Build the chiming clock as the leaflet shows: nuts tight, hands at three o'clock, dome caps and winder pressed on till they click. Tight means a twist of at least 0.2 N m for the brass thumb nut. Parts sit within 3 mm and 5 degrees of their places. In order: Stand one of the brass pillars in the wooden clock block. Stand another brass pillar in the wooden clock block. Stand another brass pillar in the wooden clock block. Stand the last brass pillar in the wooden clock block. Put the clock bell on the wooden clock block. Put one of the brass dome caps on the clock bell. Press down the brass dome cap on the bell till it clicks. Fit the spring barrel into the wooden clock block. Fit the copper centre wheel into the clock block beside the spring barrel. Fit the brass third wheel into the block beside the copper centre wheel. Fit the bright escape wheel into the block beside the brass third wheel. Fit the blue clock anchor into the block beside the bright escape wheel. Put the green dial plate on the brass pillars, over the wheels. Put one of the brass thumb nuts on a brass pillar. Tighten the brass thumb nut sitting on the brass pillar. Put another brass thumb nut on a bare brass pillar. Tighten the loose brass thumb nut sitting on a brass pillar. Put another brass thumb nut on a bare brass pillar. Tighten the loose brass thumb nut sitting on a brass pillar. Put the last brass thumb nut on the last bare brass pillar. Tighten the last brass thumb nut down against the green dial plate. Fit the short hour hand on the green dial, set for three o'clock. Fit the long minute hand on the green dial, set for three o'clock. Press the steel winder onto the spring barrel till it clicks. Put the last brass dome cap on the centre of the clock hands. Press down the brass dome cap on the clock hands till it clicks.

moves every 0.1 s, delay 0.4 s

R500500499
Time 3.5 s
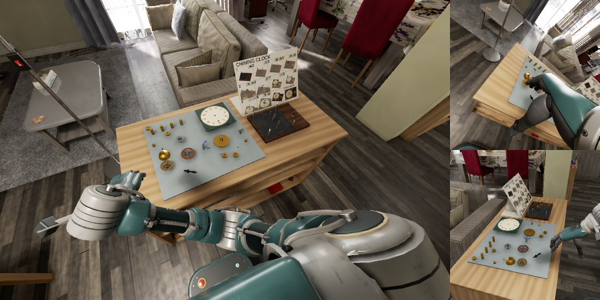C556 R434627293500600500463500593096t515488623i521606624m504606625r487607622l472604602e507631271 E478555

hold
R501501501501499500500
R502503504502497499500
R504506508503495498500e511500513
R506508512503493498500e516499519
R509509515504492498500e521498523
R511511518505490497500e525497526
R514512521505489496500e530494530
R517513525505488495500e534491532
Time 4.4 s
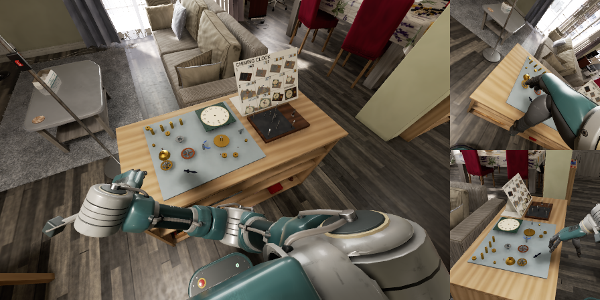C556 R435628295501600502460498591096t515488623i521606624m504606625r487607622l472604602e510631273 E478555

R520513527504487495500e538487534
R524512529504487494500e542484535
R529511531504487494500e545479534
R533509532503488494500e548475533
R537507532501489494500e551470530
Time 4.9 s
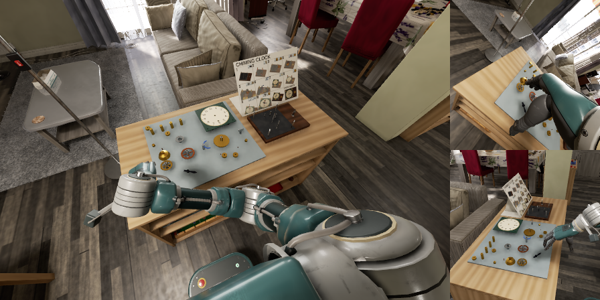C556 R442635307507599512442494581096t515488623i521606624m504606625r487607622l472604602e523628287 E478555

R540504533500491494500e551466527
R543502533499493495500e552462522
R546498532497495496500e553460517
R549494532496498497500e553458511
R550490531495502499500e551458505
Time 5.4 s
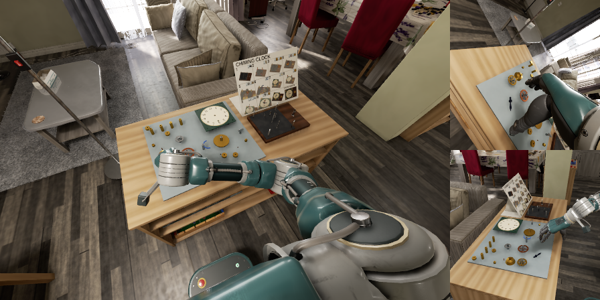C556 R458639323514597519425498566096t515488623i521606624m504606625r487607622l472604602e546617304 E478555

R549487529494505501500e548459499
R547483527494507503500e545461494
R545480525495509505500e542462490
R543478523495510506500e538464487
R540477520496510506500e533467485
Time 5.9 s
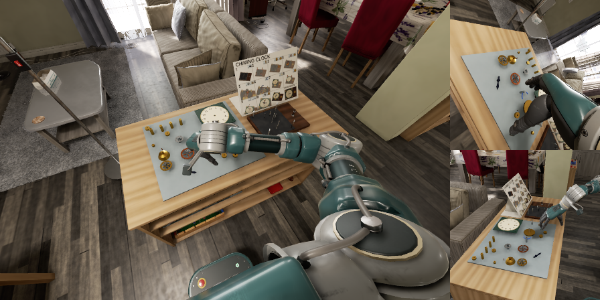C556 R483637340518597514423506563096t515488623i521606624m504606625r487607622l472604602e572597311 E478555

R535476516497509506500e531470483
R530477513498508506500e525473484
R526479510498507506500
R521482508499506506500
R516486506499505504500
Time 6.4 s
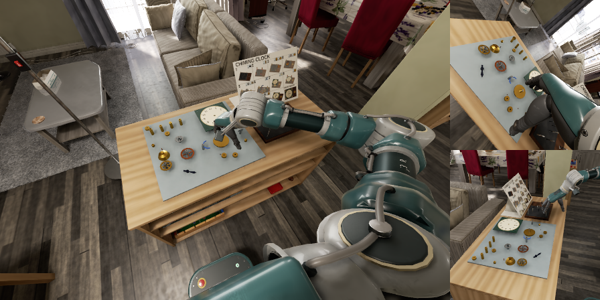C556 R503628351511599504432505573096t515488623i521606624m504606625r487607622l472604602e593578306 E478555

R511490503499504503500
R505494501
hold
hold
hold
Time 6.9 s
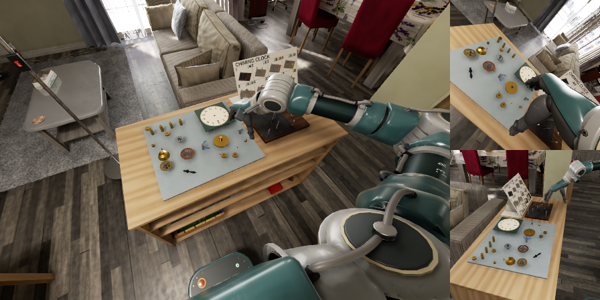C556 R515618356501600500441501580096t515488623i521606624m504606625r487607622l472604602e602568299 E478555

hold
R499499497
hold
hold
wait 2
R499504498e501503499
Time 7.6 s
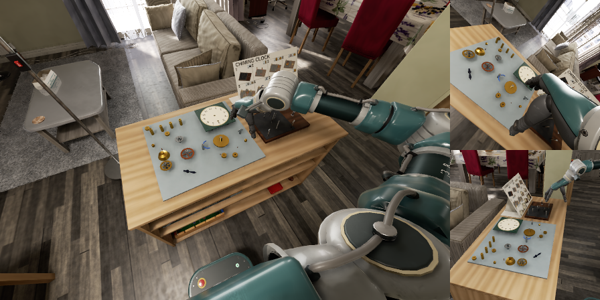C556 R517616356500600500442500582096t515488623i521606624m504606625r487607622l472604602e603567297 E478555

R499511498e501510499
R499519499e501517499
R500524499e501519499
R499523499e501520499
R499520499e501519499
R499517498e501518499
R499517498e501518499
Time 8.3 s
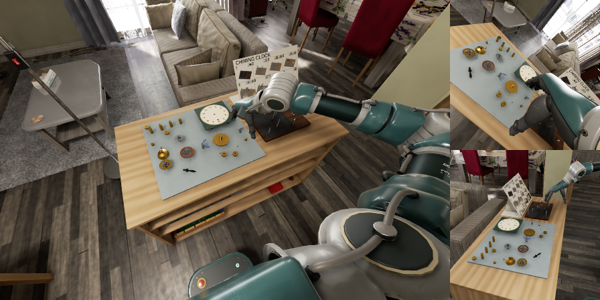C556 R517617356500600500442500582096t515488623i521606624m504606625r487607622l472604602e604567297 E478555

R500518498e501518499
R500520499e501520499
R500521499e501521499
R499520499e501522499
R499518499e501520499
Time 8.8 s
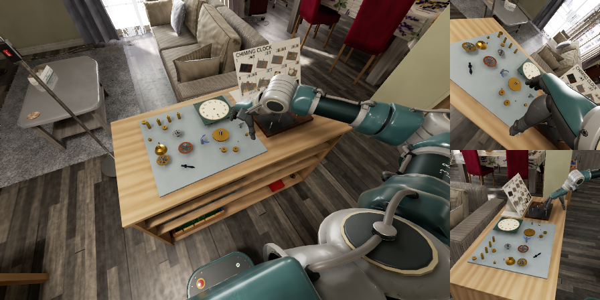C556 R517618356500600500442500582096t515488623i521606624m504606625r487607622l472604602e604567297 E478555

R499513499e501518500
hold
hold
hold
hold
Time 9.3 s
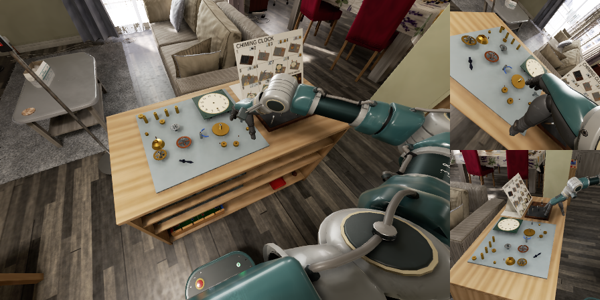C556 R517618356500600500442500582096t515488623i521606624m504606625r487607622l472604602e604567297 E478555

hold
B501499501
B506496510
B515491525
B525485543
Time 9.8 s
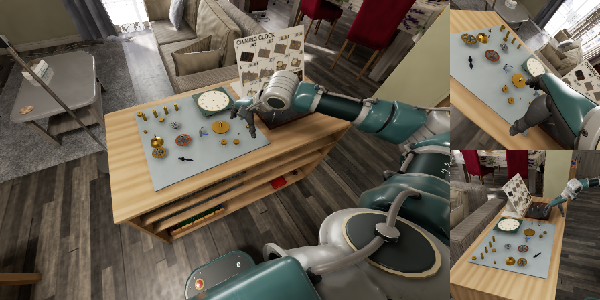C556 R517616356500600500442500582096t515488623i521606624m504606625r487607622l472604602e604566298 E478555

B534479557
B541475567
B545474572
R498500499 B545475573
B542476569
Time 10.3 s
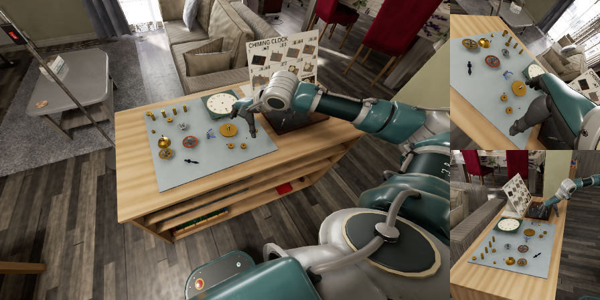C555 R517616357500600500442500582096t515488623i521606624m504606625r487607622l472604602e604567299 E478555

B536479560
B528483547
B518489532
B508495515
hold
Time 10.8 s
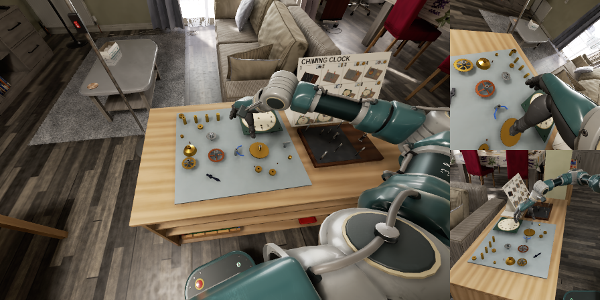C556 R516617356500600499442501581096t515488623i521606624m504606625r487607622l472604602e605567293 E478555

hold
hold
hold
hold
hold
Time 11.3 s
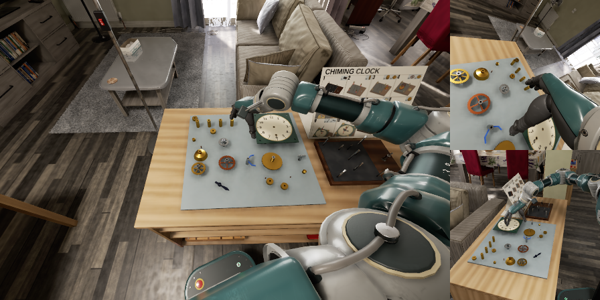C556 R517616356500600500442500581096t515488623i521606624m504606625r487607622l472604602e604566297 E478555

hold
E499500
E484495
E456487
E425478
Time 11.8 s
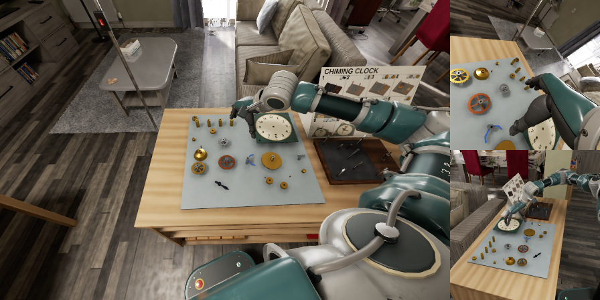C556 R517617356500600499442500582096t515488623i521606624m504606625r487607622l472604602e604567297 E478555

E407473
E410474
E435482
hold
hold
hold
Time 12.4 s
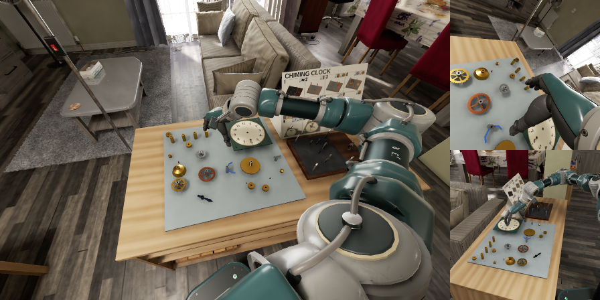C552 R487618356500600500425500566096t515488623i521606624m504606625r487607622l472604602e585568319 E464551

hold
hold
hold
hold
hold
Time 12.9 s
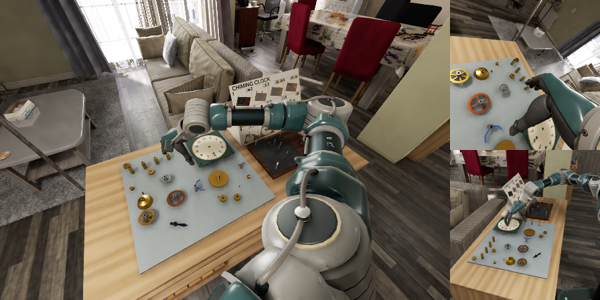C548 R458619349500600500412500547096t515488623i521606624m504606625r487607622l472604602e562569335 E451547

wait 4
Ri501500500r500492501l500499501
Ri502500500m501500500r500462496l502480507
Ri502500500m502500500r502438471l505448498
Rr502448450l507438471
Rr503476452l505461452
Rl502488465
Rl500501484
hold
R497502503500501500500t500505501i500491501m500494500r500500499l500501497
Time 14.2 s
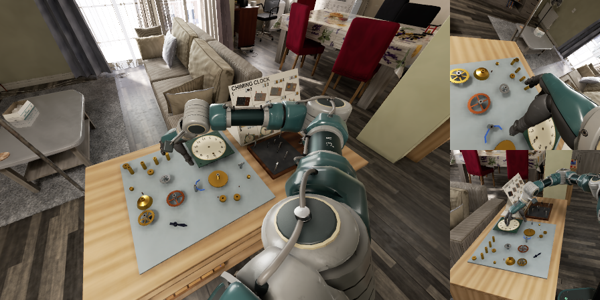C548 R458619349500600500412500547096t515488623i523605624m506606625r489544593l477550598e562569335 E451547

R492506510500503500500t500511501i500486501m500489500
R485512518500506500500t500511501i501487500m500488500
R479517526501508500500t500513500i501489500m500488500
R475520530501509500500t500512500i500488500m500488500
R473520532501510500500t500512500i500487500m500488500
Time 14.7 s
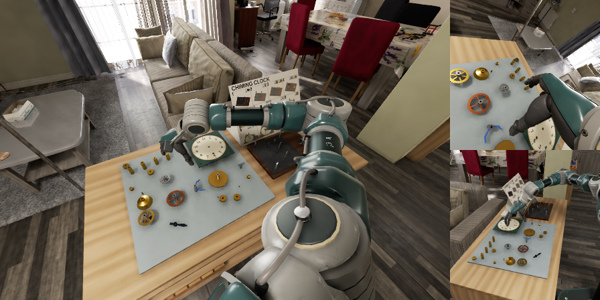C548 R458620349500600500412500548096t515489623i523603625m506605625r490540566l478539561e562570335 E451547

R473520533501511500500t500512500i500488500m500488500
R473520534501511500500t500511500i500490500m500488500
R474520533501510500500t500510500i500495500m500489500
R475519531501509501500t500508500i500496500m500495500e465511502
R480518524502508501500t500503500i500498500m501497500
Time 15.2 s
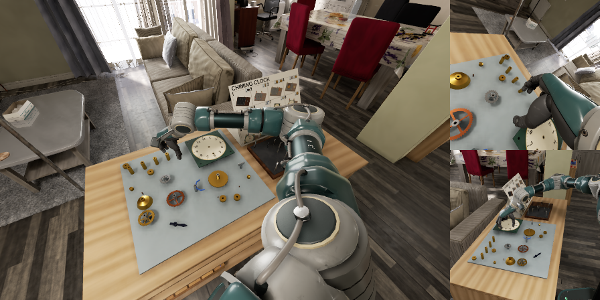C548 R449627361500600499418501557062t515507624i524582625m506586625r490540566l478539560e549577338 E451547

R488518514t500499500i500499500
R495514505501502500500t500504499i500497499m500496499r500500499l501500498
R499507501t500502500i499500500m500499500r499500500l501500500
Rt500501500i500501500
Rr500500501
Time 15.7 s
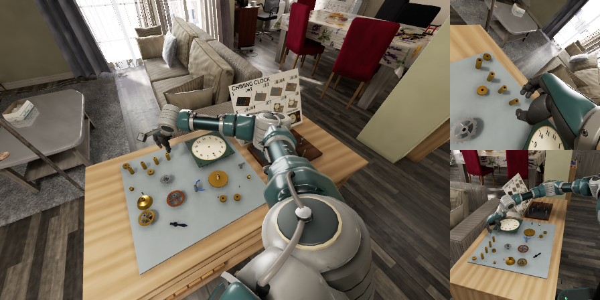C548 R435639379500600499430501572032t515523624i524570625m506571625r490540566l478539560e532584339 E451547

Rm500501500
hold
hold
hold
hold
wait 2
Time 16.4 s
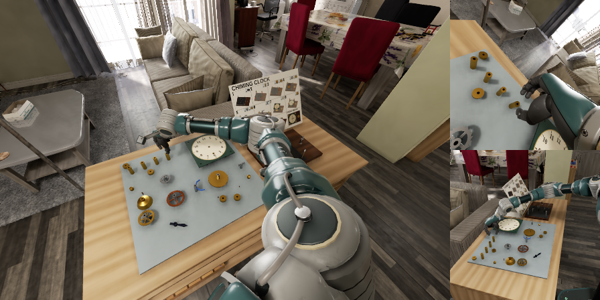C548 R434643381500600500432500573031t515524624i524570625m507570625r490540566l479539560e530586339 E451547

hold
R501506500t500505500i500496500m500495500
R501514500
R500518500i500496500
R500516499t500503500i500499500r500500499l500500499
R500514499t500501500i500499500r500501500
R501513499t500503500i500499500m500498500r500500499
R501508499t500499500m499500500r500500501
R500502498t500499500m500501500l500500501
Rm500501500
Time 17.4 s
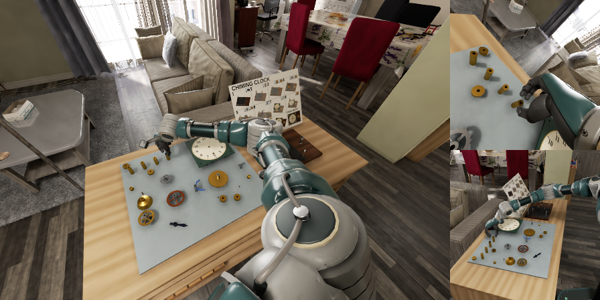C548 R434649381500600500431500573021t515529624i524566625m506565625r490540566l479539560e529589338 E451547

Rt500503500i500498500m500497500
Rt500505500i500496500m500495500r500500499
Ri500496500m500495500
Rt500504500i500495500m500495500
Rt500504500i500495500m500495500
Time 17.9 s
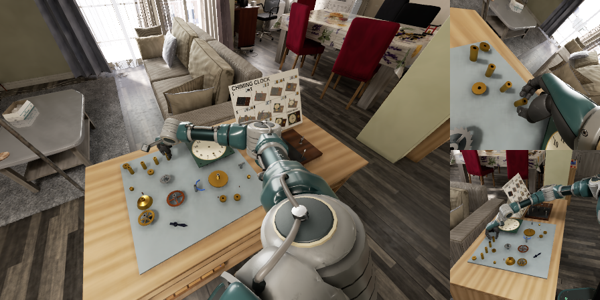C548 R434653381500600500432500573021t515529624i524565625m506565625r490540567l479539560e528590338 E451547

Rt499500500i500495500m500495500
Rt500502499i500499499m500499499
Rt500507498i499499499m500498499r500500499l500500499
Rt501512497i499498499m500498498r500500497l501500497
Rt501510497m500497498
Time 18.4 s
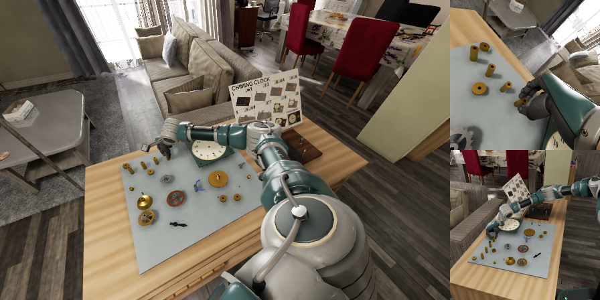C548 R434653381500600500432500573010t515534625i524559626m506558626r490540566l479539560e528590338 E451547

Ri499495499m500496498r500500497l501501497
Rt500507498m500495498r500500497l501500497
Rr500500497l500500498
R501497499i499495498r500500497l500500498
R502487499
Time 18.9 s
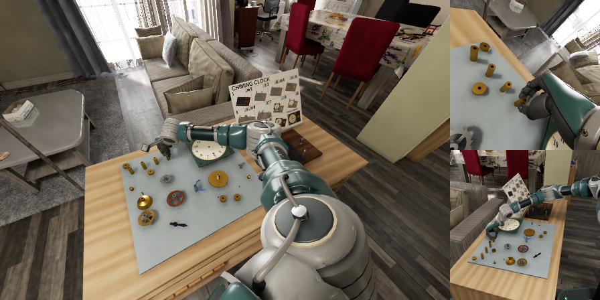C548 R434653381500600500432500573007t516536624i524559626m506558625r490540563l479539557e528590338 E451547

R505475500r500501497l500501498
R518470502501502501500
R534471504500504500500
R547474505500504500500i499496499r499501499l500501498
R552476506500504500500e545477498
